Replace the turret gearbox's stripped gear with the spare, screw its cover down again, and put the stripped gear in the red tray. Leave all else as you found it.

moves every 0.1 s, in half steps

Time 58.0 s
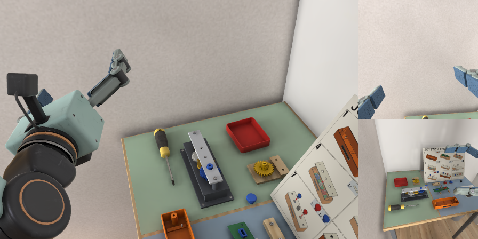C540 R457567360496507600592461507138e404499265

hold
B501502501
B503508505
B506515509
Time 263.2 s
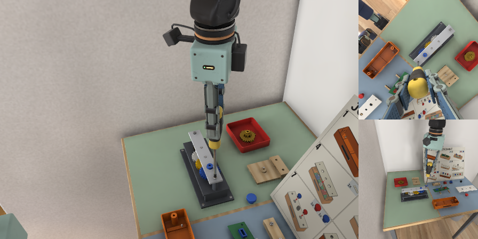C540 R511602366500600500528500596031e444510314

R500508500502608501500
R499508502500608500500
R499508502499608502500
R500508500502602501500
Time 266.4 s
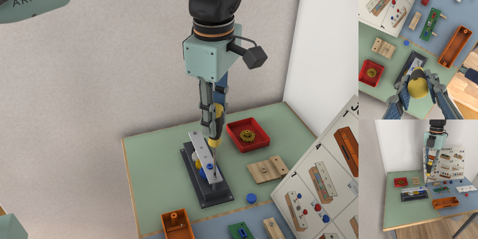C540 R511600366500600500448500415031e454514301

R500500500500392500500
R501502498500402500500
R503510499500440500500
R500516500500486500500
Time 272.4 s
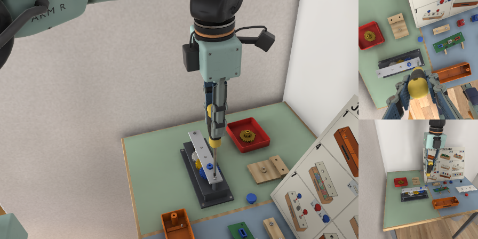C540 R511601366500600499522500402031e457516299

R498512499502542501500
R497508501500586500500
R497506501499604502500
R499506502499608502500
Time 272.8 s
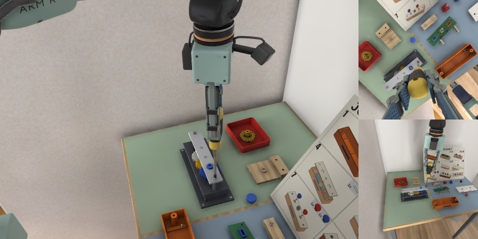C540 R511602366500600500472500404031e454514301

R499506502499610502500
R499506504500610500500
R497506503500610500500
R499508502502608501500
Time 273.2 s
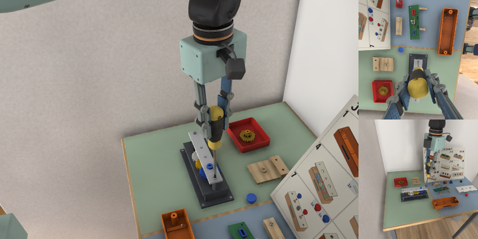C540 R511602366500600500411500454031e450512306

R499508502502608501500
R501508503501608503500
R501508503501610503500
R500508500502610501500
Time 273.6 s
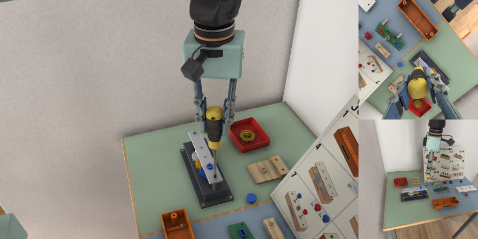C540 R511602366500600500406500533031e448511309

R499508502500608500500
R499508502499610502500
R500508500501610503500
R500508500502608501500
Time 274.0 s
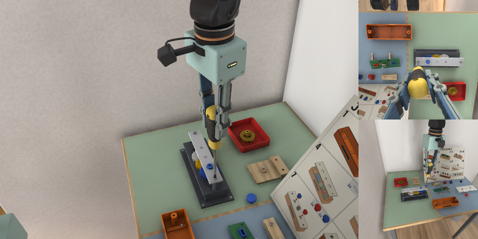C540 R511602366500600500459500591031e445510313

R500508500501606503500
R499508502501608503500
R497508501502610501500e493500508
R497508501500608500500e495500507
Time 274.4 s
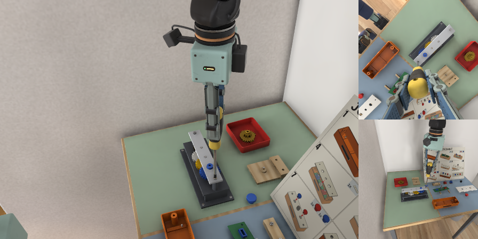C540 R511602366500600500537500593031e443510315

R500508500501610503500e494500511
R500508500501608503500
R497508501500608500500
R497508501500600500500
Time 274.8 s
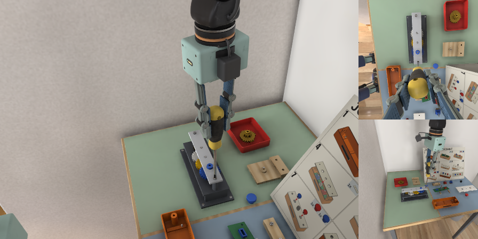C540 R511602366500600500593500536031e441510318

R499508502501562503500
R499508502501524503500
hold
hold
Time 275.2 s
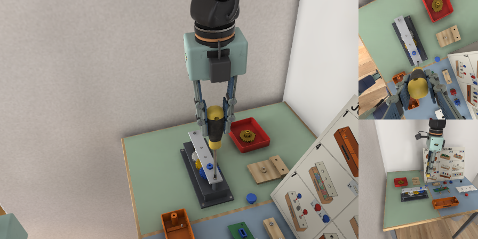C540 R511602366500600500600500510031e440510319

R500498500
R502490501502492501500
R500488500500456500500
R500492500500416500500
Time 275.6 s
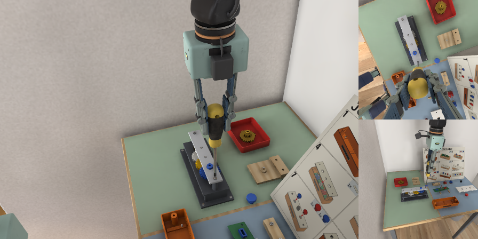C540 R511601366500600500597500524031e440510318

R502498501500398500500
R502500501500396500500
R499500502500394500500
R499500502500392500500
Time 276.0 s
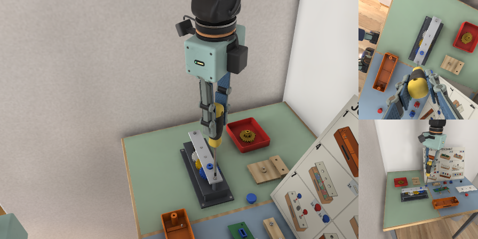C540 R512601366500600500552500586031e443510316

R499500502501392498500
R499500502501394498500
R498500499500396500500
R498500499500394500500
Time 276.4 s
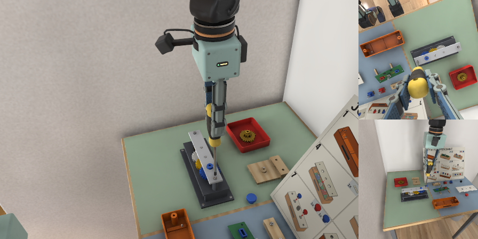C540 R511601366500600500474500597031e444510313

R500500500500392500500
R498498499498394499500
R500500500498392499500e515504482
R498500499500394500500
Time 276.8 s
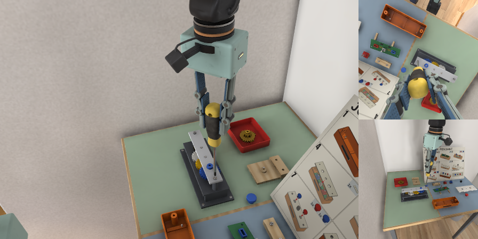C540 R511601367500600499412500547031e447511310

R499500497500394500500
R498500499500394500500
R500500500500394500500
R500498500500394500500
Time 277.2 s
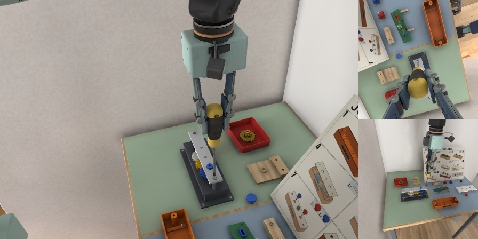C540 R511601366500600500405500469031e450512306

R501498498501394498500
R501500498501394498500
R501500498500394500500
R500500500500392500500
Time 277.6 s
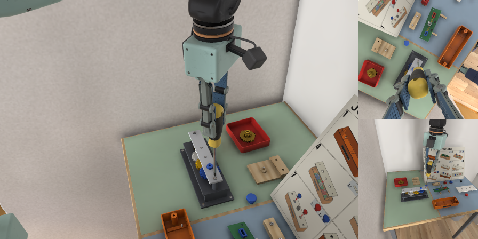C540 R511601366500600500457500410031e452513303

R500500500500392500500
R501500498500402500500
R501508498500438500500e518512485
R500516500500486500500
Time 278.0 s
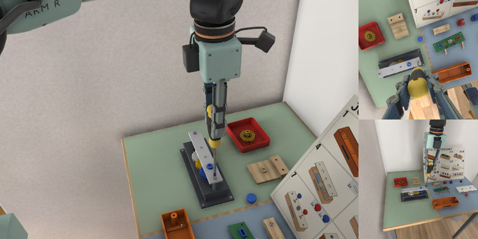C540 R511601366500600500522500402031e456515299

R499514502500542500500
R499508502500586500500
R497506501500608500500
R497506501499612502500
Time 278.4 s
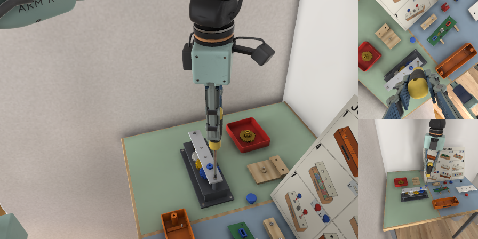C540 R511602366500600500470500404031e454514302

R499506502499612502500
R499506502499612502500
R499506502500610500500
R500506500502612501500
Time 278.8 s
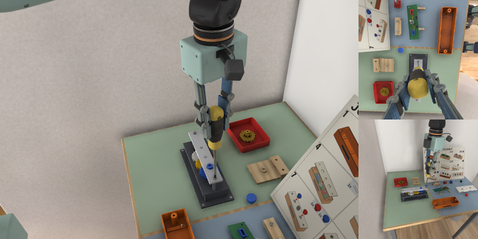C540 R511602366500600500415500448031e450512306

R502506501501612503500
R502506501501612503500
R499506502499610502500
R499506502500612500500
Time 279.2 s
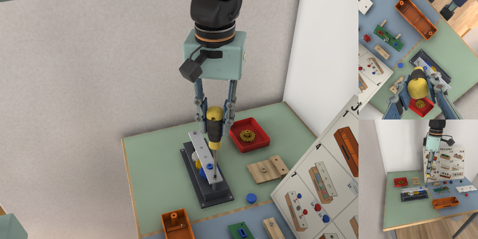C540 R511602366500600500407500538031e447511310

R500506500500612500500
R500506500501606503500
R500506500501568503500
hold
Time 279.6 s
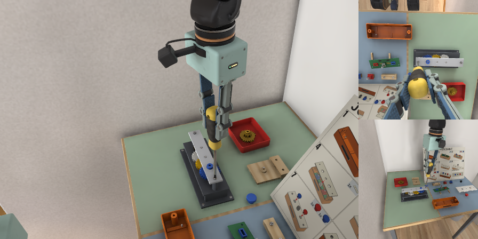C540 R511602366500600500449500586031e445510312

R497506501500508500500
hold
R500506500
R500506500501512503500
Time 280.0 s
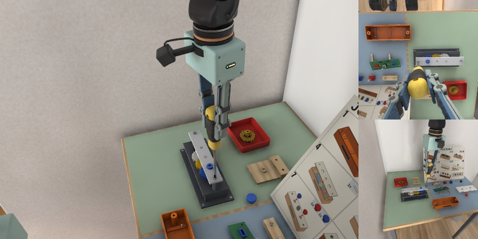C540 R511602366501600500452501588031e445510313

R500506500501550503500
R500506500502584501500
R500506500500564500500
R500506500499526502500
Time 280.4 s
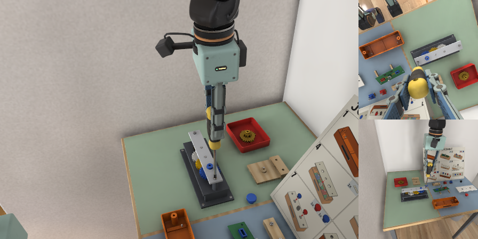C540 R511602366501600500489500599031e444510314

hold
hold
R498498499
R498490499
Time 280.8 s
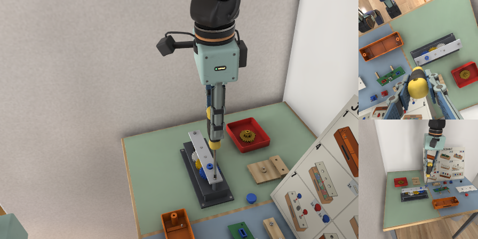C540 R511602366500600500491500600031e444510314

R498482499
R498472499500502500500
R490460503501486498500
R480450508501466498500
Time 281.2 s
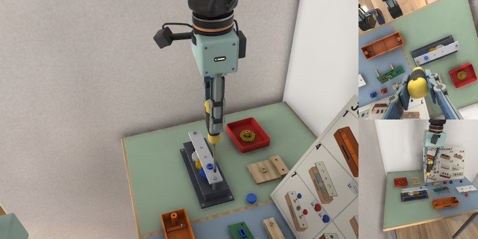C540 R510596367501600500484500599031e442509313

R465474509500438500500
R459494513499416502500
R450496514500402500500
R447498518498396499500
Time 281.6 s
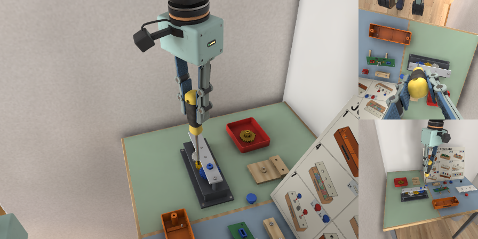C540 R500594370500600500427500568031e438507311

R447500518498394499500
R449502518499396502500
R452510515499406502500e494496487
R459522513500420500500
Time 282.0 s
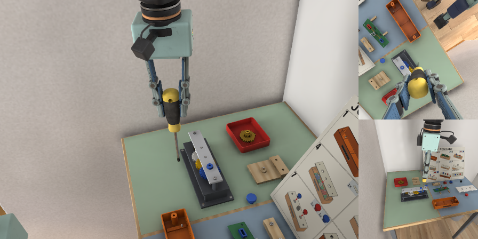C540 R490596374500600500400500501031e435505309

R471542509500444500500
R483560507500466500500
R494574504499484502500
R499578502
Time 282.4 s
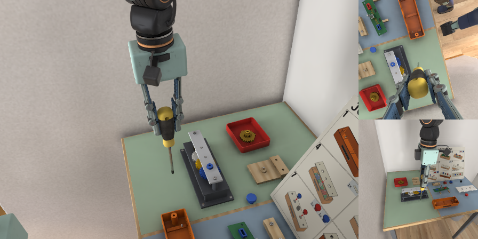C540 R487610375499600499402499478031e438506309

R497570508
R494558517503500499500
R492540535
R487530549
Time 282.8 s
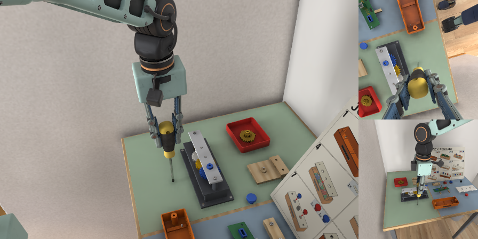C540 R486621379500600500402500478031e443510314

R484524564
R481534572
R480548569
R482558564
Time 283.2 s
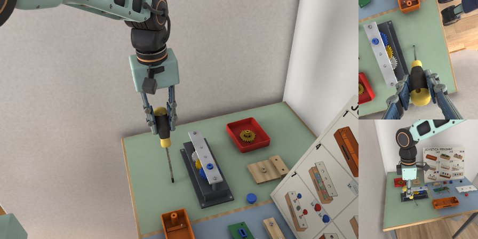C540 R482625395501600500403501478031e448516324

R487564557
R487554557
R487560550
R488564547
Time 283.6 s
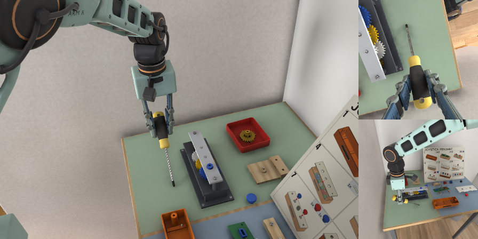C540 R479641408500600499403500478031e453525335

R491566537
R494560530
R495552521
R497544514
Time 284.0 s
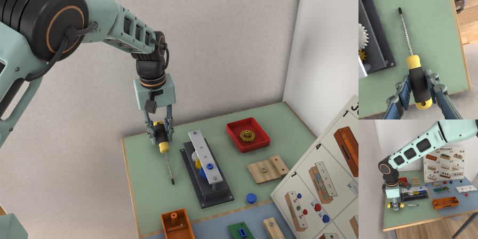C540 R478653414500600499403500478031e455534344

R499534508
R498526506
R498518506
R499510504
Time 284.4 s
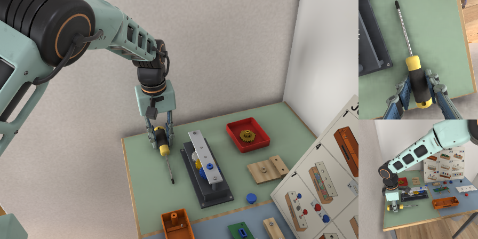C540 R477658415500600499403500478030e456537346

hold
R499510502
hold
hold
R499506502
R499502502502500501525
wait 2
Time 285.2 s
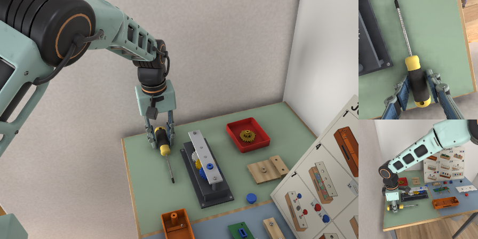C540 R478658415500600500403500478042e456537346

R499502502
hold
hold
R500500500
R498496499
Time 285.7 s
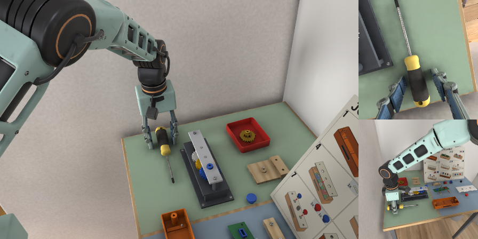C540 R478658415500600500403500478056e456537346

R498488499
R500476500
R502466501
R502450501
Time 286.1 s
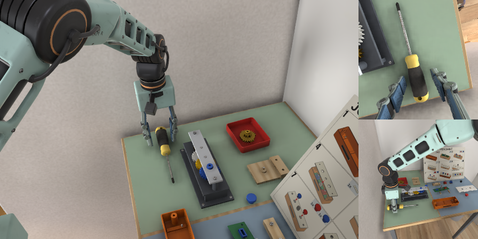C540 R477653415500600500403500478056e455535345

R500438500
R501428498
R501426498
R500430500
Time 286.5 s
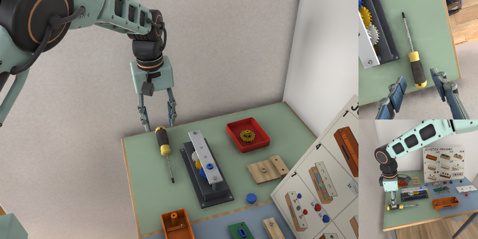C540 R478638415500600501402500478056e452528340

R498442499
R500460500
R500474500
hold
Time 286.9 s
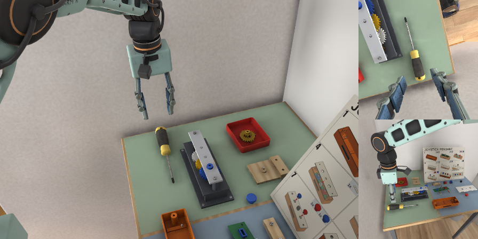C540 R477628415500600500402500478056e450525338

R500496500
hold
hold
hold
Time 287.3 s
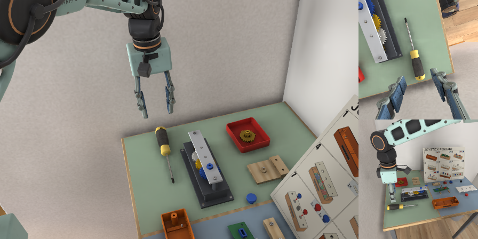C540 R477628415500600500402500478056e450525338

hold
hold
hold
hold
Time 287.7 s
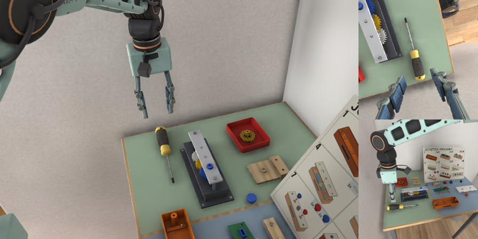C540 R477628415500600500402500478056e450525338

hold
hold
hold
hold
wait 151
done
